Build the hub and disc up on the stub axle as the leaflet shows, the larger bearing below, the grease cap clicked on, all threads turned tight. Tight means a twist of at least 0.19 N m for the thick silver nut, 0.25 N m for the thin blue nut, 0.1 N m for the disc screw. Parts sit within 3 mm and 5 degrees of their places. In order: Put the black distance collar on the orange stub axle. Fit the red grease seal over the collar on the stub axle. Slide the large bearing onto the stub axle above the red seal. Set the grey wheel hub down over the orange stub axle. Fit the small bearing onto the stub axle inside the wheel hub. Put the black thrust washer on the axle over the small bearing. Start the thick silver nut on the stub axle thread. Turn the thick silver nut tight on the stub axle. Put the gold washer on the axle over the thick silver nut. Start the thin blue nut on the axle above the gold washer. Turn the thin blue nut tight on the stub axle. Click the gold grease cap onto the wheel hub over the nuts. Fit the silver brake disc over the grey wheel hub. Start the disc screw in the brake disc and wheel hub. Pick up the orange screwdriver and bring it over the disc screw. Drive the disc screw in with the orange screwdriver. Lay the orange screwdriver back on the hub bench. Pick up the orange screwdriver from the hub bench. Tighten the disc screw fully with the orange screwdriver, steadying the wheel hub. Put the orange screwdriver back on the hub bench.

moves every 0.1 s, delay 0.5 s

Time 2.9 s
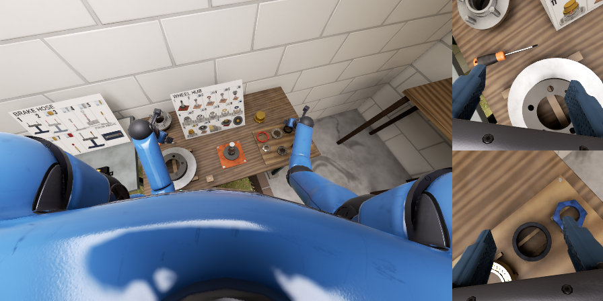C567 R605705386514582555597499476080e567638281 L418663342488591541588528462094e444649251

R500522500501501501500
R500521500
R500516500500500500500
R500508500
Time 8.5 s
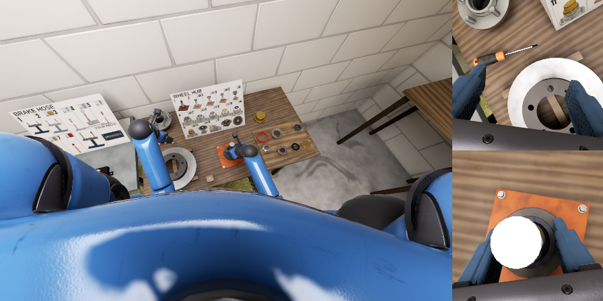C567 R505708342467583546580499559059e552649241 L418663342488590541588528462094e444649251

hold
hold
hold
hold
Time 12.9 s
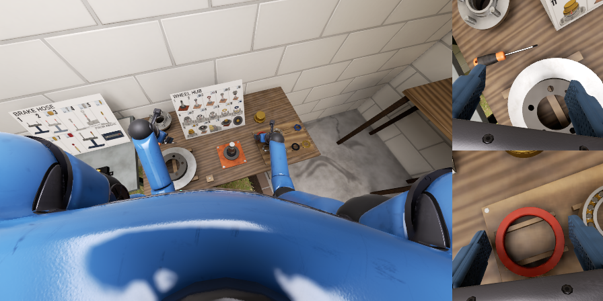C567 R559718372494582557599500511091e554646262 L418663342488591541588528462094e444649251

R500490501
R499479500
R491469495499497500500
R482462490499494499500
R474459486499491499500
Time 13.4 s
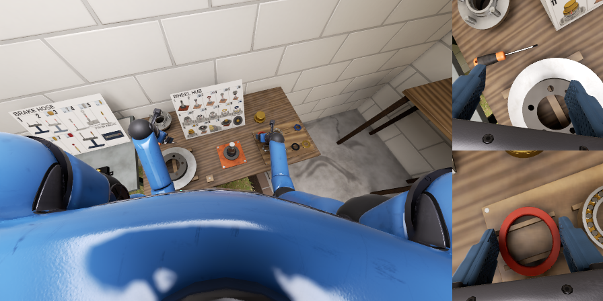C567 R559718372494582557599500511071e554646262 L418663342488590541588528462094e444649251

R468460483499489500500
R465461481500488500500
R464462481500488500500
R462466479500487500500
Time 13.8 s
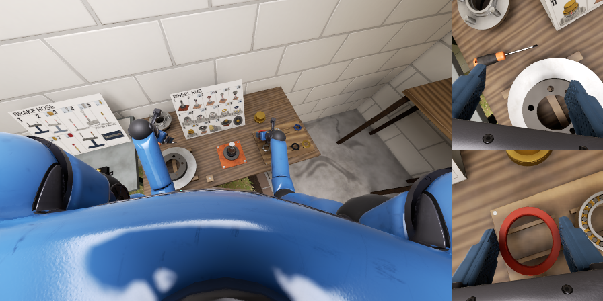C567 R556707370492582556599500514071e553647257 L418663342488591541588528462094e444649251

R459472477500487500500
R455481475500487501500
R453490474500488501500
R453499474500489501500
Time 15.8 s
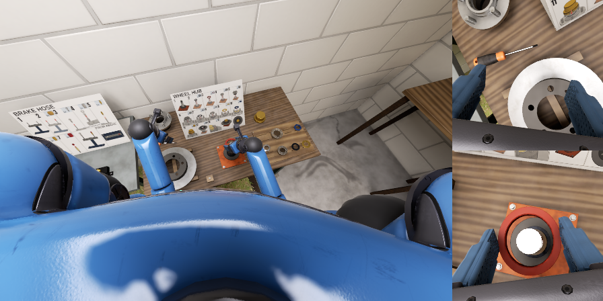C567 R505688342465582546580501560072e552649241 L418663342488590541588528462094e444649251

R500515500500500500493
R500510499
hold
hold
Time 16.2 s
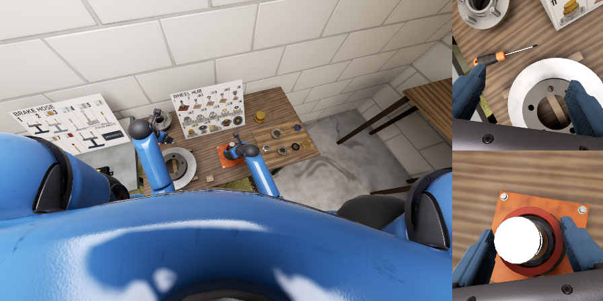C567 R505706342465582546580501560077e552648240 L418663342488591541588528462094e444648251

hold
hold
hold
R500501500499500500513
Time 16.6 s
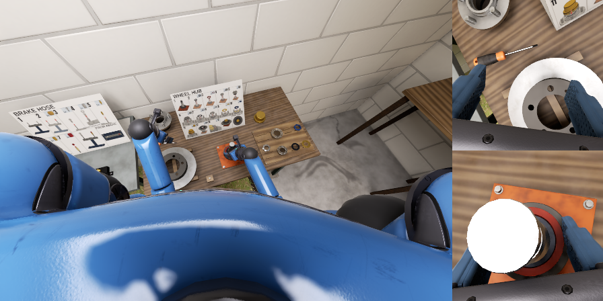C567 R505711342465581546580501560078e552649241 L418663342488590541588528462094e444649252

hold
hold
hold
hold
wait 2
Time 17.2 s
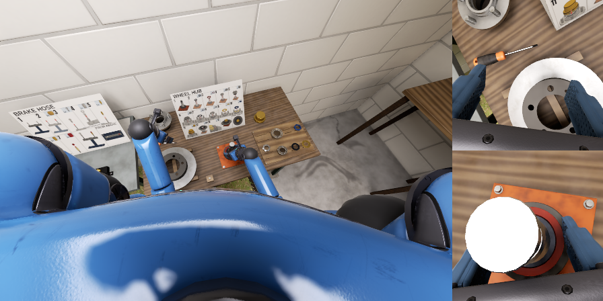C567 R505711342465581546580501559078e552649241 L418663342488590541588528462094e444649251

R500499500
hold
hold
R504491495
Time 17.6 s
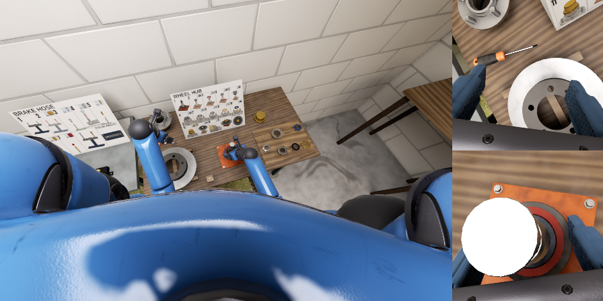C567 R505712342465582546580501559091e552649241 L418663342488591541588528462094e444649251

R510482491
R523480489500502500500
R537482490500505499500
R548490496499508499500
R554499503499509500500
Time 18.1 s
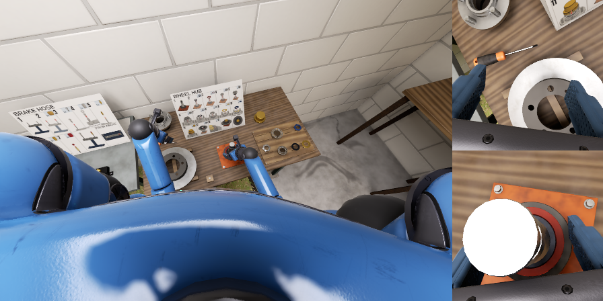C567 R505711342465582546580501560091e552648240 L418663342488590541588528462094e444649251

R556502509499510499500
R555503514499511499500
R553503521500511499500
R551503526500511499500
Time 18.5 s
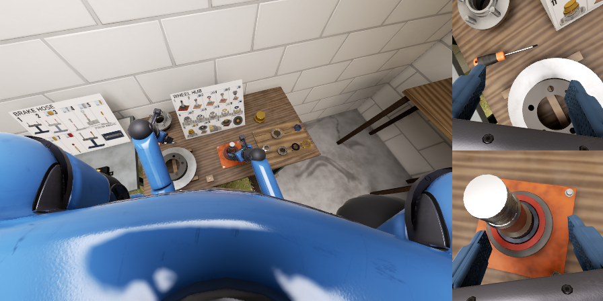C567 R517703338468582547583501555091e553648232 L418663342488590541588528462094e444649251

R548502532500511499500
R545501537500510499500
R543501541500510499500
R541501542501510499500
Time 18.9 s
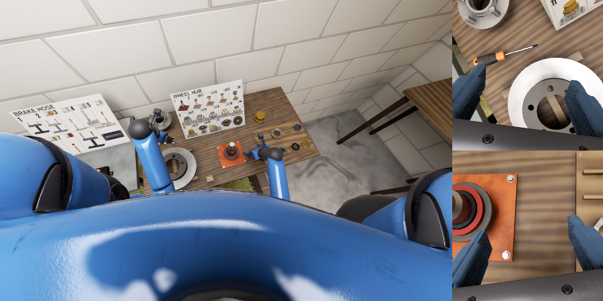C567 R542704342475583551591502542091e551648234 L418663342488590541588528462094e444649251

R538501540501510499500
R535501537501510500500
R527500529501507500500
R519500519501505500500
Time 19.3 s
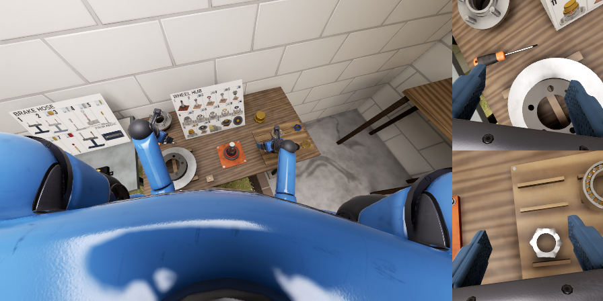C567 R562704356484583554596501527091e554648250 L418663342488590541588528462094e444649251

R509499509
R502499502500501499500
hold
hold
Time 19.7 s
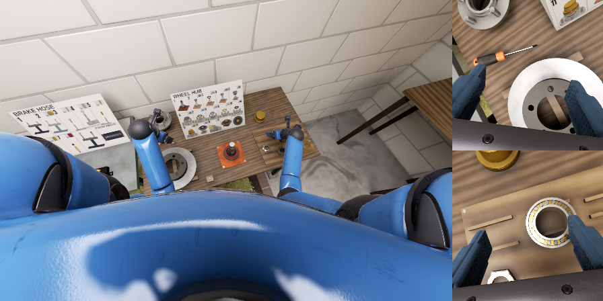C567 R579705373492582557599501513091e560645266 L418663342488591541588528462094e444649251

R500508500
R501517500
R501521500
R500522500
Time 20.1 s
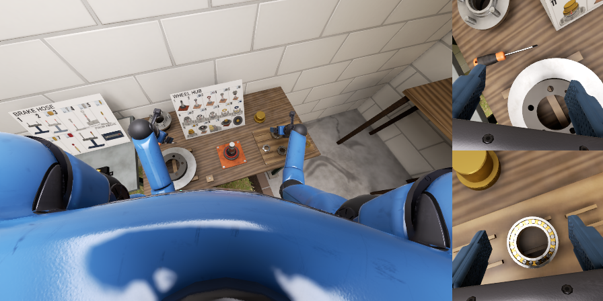C567 R582705377494582557599500510091e561644268 L418663342488591541588528462094e444649251

R500519500
R500513499
R500506499
hold
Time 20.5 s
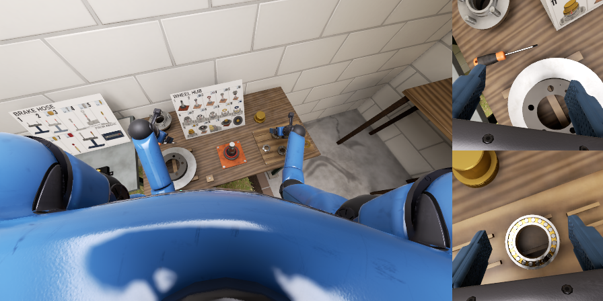C567 R583709377494582557599500510091e561644269 L418663342488590541588528462094e444649251

hold
R500500500500500500473
hold
hold
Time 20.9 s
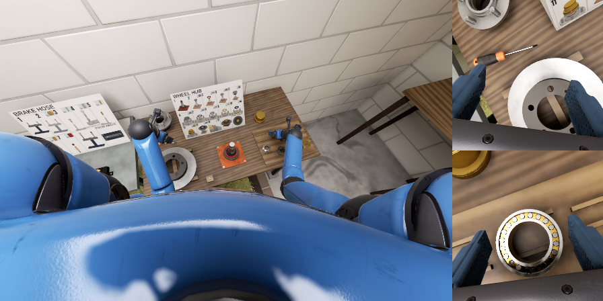C567 R583718377494582557599500510091e562643272 L418663342488591541588528462094e444649251

hold
hold
hold
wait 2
R499488499
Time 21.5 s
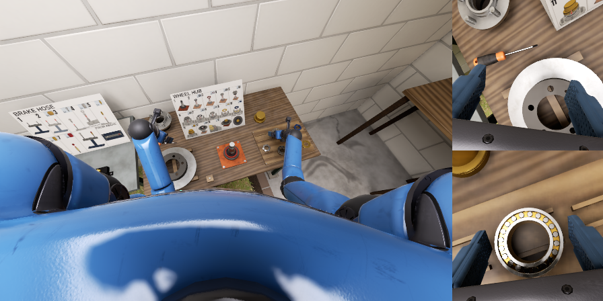C567 R583718377494582557599500510089e562643272 L418663342488591541588528462094e444649251

R497476498500499500500
R487466494500497500500
R473460488500494500500
R463459483500492500500
R459461481500491500500
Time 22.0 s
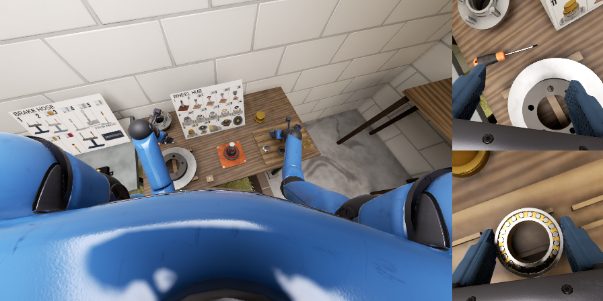C567 R583717376494582557599500510075e561643271 L418663342488591541588528462094e444649251

R457463481499490500500
R455464481499490500500
R454467480500490500500
R452472478500489501500
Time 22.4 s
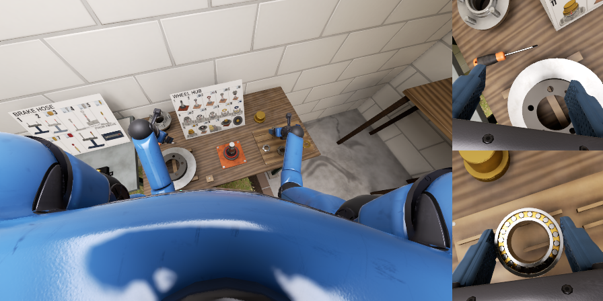C567 R574702373491582556599500516075e557646262 L418663342488591541588528462094e444648251

R448478477500489501500
R446484476501489501500
R445492475501489501500
R445499475500490501500
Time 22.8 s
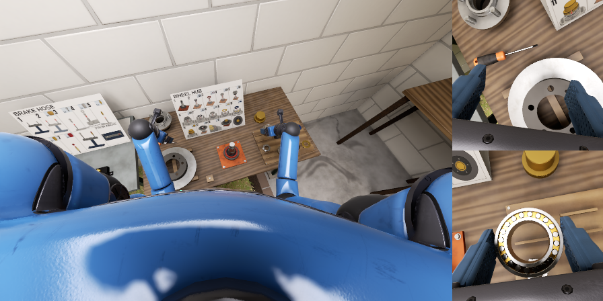C567 R555686364484583553595500530075e553648253 L418663342488591541588528462094e444649251

R446503476500490501500
R450505477501491501500
R460504482501493501500
R473502487500495501500
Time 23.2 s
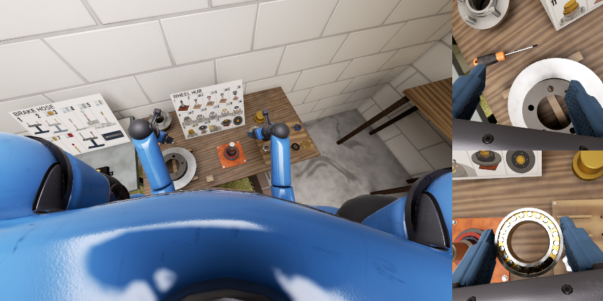C567 R533678354475583550589500545075e551648246 L418663342488591541588528462094e444649251

R486500494500497500500
R496500498
hold
hold
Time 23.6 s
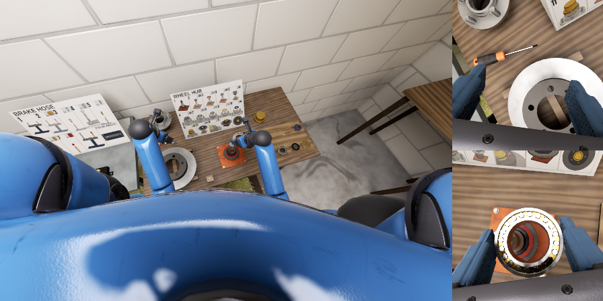C567 R510680344468582547582500557075e552649242 L418663342488591541588528462094e444649251

R500507500
R500516500
R500523500
R501529500
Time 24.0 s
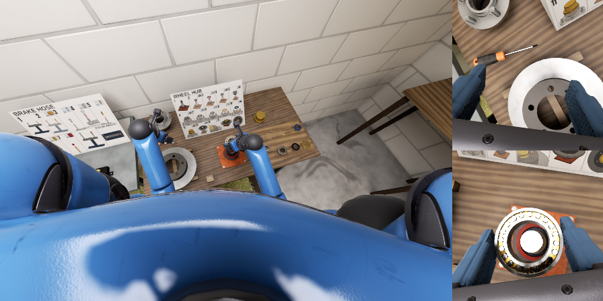C567 R505680342466582546580500560075e552649242 L418663342488591541588528462094e444649251

R501534500
R500536499
R500531499
R500523499
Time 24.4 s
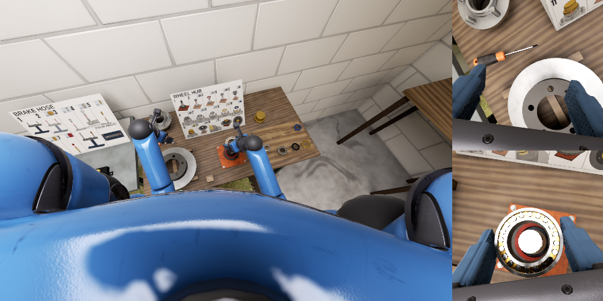C567 R505685342466582546580500560075e552649241 L418663342488591541588528462094e444649251

R500517499
R500513499
R500506500
R500501500
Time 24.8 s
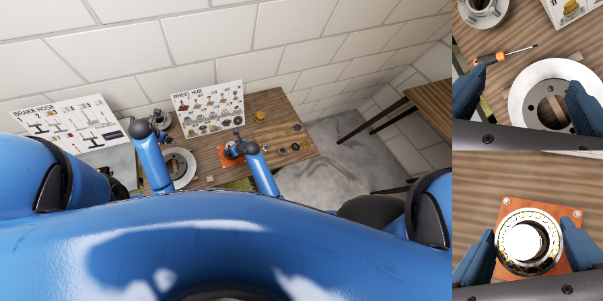C567 R505699342466582546580500560075e552648240 L418663342488591541588528462094e444649251

hold
hold
R500501500500500499512
hold
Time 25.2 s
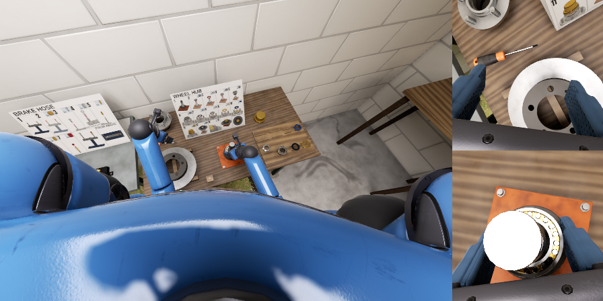C567 R505708342466582546580500560075e552649241 L418663342488591541588528462094e444649251

hold
hold
hold
hold
R500499499
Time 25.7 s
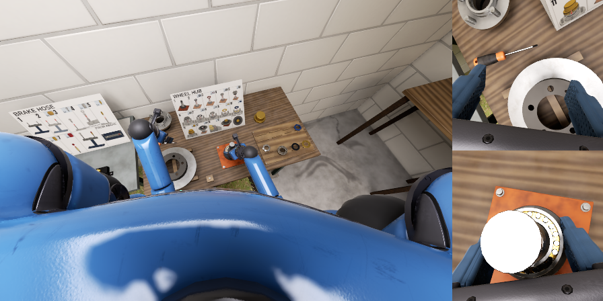C567 R505709343466582546580500560075e552649241 L418663342488590541588528462094e444649251

hold
hold
hold
R504492496
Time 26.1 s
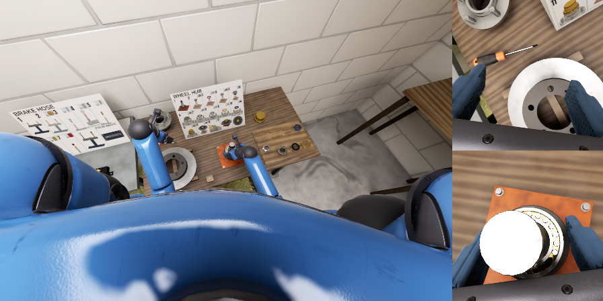C567 R505709342467582546580499560087e552649241 L418663342488591541588528462094e444649251

R507482491
R508470489
R508459489500499500500
R506452492501498499500
R502449497501497499500
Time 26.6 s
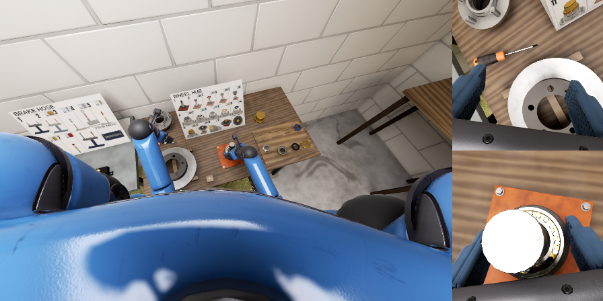C567 R505708342467582546580499560087e552648240 L418663342488591541588528462094e444649251

R500448500501497499500
R500451501501498498500
R500463501500498499500
R500476501500498499500
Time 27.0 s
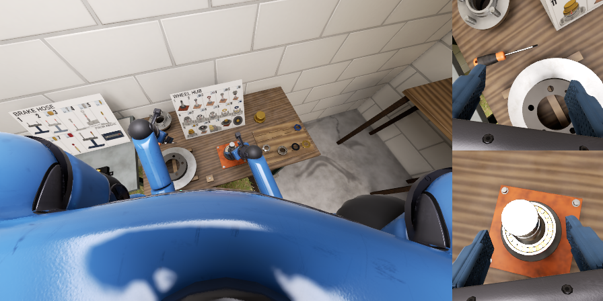C567 R508693338466582546580499561087e554648235 L418663342488590541588528462094e444649251

R500488500
R499496500500500500500
R500500500
hold
